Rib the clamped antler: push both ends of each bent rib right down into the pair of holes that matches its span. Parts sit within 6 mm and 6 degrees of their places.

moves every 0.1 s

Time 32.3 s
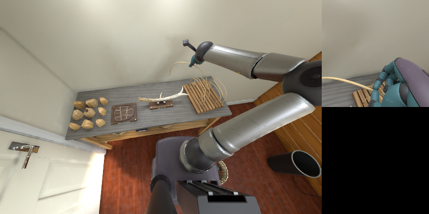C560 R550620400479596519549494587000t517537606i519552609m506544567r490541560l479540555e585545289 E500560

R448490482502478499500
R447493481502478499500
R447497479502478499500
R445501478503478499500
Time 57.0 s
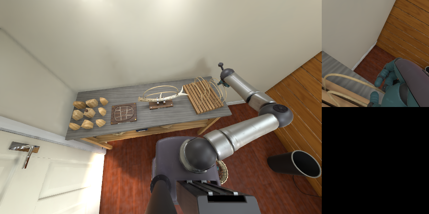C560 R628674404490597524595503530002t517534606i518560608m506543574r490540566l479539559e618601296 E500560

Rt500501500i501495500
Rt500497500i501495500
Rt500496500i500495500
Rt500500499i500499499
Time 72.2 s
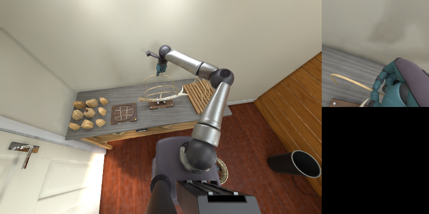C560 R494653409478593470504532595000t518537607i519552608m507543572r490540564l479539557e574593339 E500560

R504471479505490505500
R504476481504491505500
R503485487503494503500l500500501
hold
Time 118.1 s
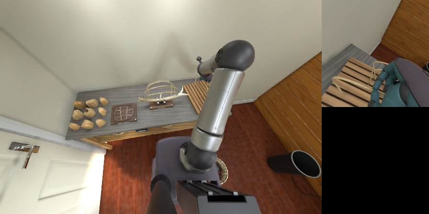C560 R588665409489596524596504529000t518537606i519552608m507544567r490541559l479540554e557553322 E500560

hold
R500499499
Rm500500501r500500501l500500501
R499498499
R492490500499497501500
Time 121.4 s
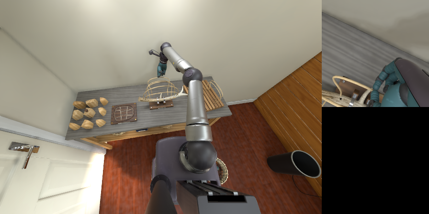C560 R496666414484569430491570571000t518537606i519552608m507544567r490542560l478540554e541600348 E500560

hold
R501499499500500500500
hold
hold
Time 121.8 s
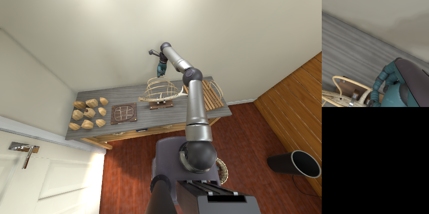C560 R496666414484569430490570571000t518537606i519552608m507544567r490542560l478540554e541600348 E500560

R502503495499499500500
R503506492498498500500
R503506492
hold
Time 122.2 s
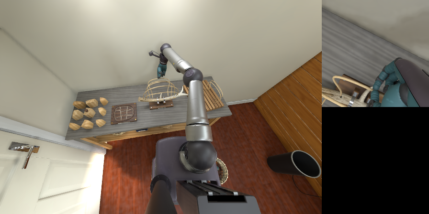C560 R496668412486568428489571570000t518537606i519552608m507544567r490542560l478540554e542601348 E500560

R501500498
hold
hold
R501500498
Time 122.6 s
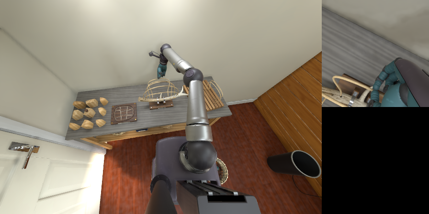C560 R496668412486568428489571569000t518537606i519552608m507544567r490542560l478540554e542601348 E500560

R502501498
R503503496
R503505494
R502506492
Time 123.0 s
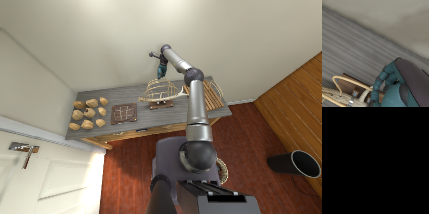C560 R497669411486568428489571569000t518537606i519552608m507544567r490542560l478540554e544600348 E500560

R502506491e510500500
R501506492e510502499
R501506492e509502499
R501504494e505502500
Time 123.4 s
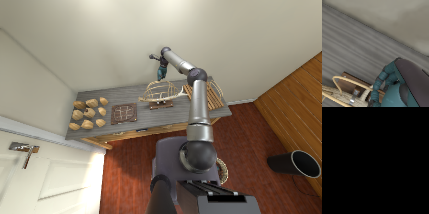C560 R497672409486568428489571569000t518537606i519552608m507544567r490542560l478540554e547600348 E500560

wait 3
Rt500501500i500498499m500500501
Rt500500501i500499500m500500499
Rt500498500i500502500m500500499
Rt500495501i499505500m500500499
Rt500490501i499513500m500500502r500500502l500500501
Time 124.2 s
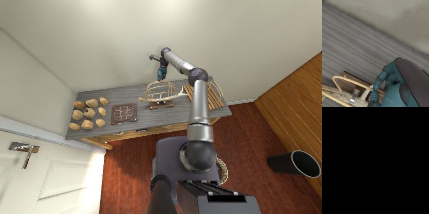C560 R497672408486568428489571569000t518535607i519553608m507544566r490542560l478540554e548600347 E500560

Rm500500505l501499502
Rt500498499i499507500l501499504
Rm499500505r500500502l501499504
R502494502501500499500m499500504r500500502l500500503
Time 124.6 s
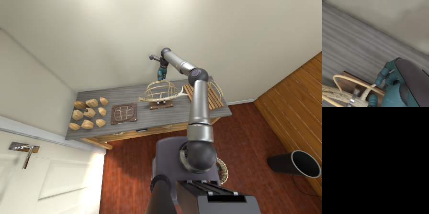C560 R497672408486568428489571569009t518529607i518564608m507544571r490541562l479539558e548600347 E500560

R505487509501501499500r500500502
R516480514503504498500r500500502
R532476515504508498500i500499500
R548475513507513496500r500499501
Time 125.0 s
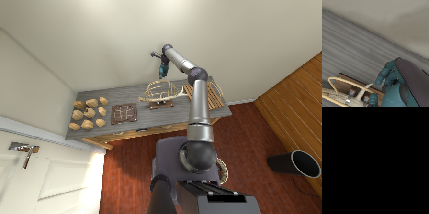C560 R501667412484570431494569572009t518530606i518564608m506543574r490541565l479539559e549598347 E500560

R558476510508516495500r500499501
R560479507509517495500
R558483505510518495500
R556486503510518494500
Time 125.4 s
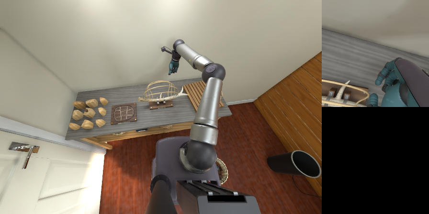C560 R521660416476578442513561578008t518530606i518564608m506543574r490540566l479539559e563588341 E500560

R554488501510519494500e530470478
R553490500510519494500
R552492498510518494500
R550494498510518494500
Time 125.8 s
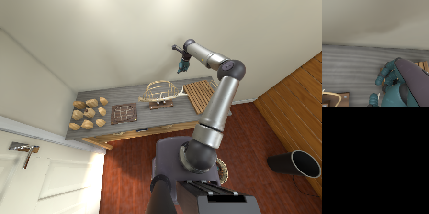C560 R539657418471586459535550579008t518530606i518564608m506543574r490540566l479539559e574577333 E500560

R549495497509518494500
R549496496509519494500
R549497496510518494500
R548498495510518494500
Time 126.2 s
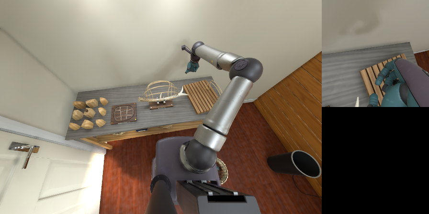C560 R557656418470592476556538574008t518530606i518564608m506543574r490540566l479539559e580570325 E500560

R548499495510518494500e505482483
R549500494510519494500e501482485
R549501494510519494500
R551503494510519494500
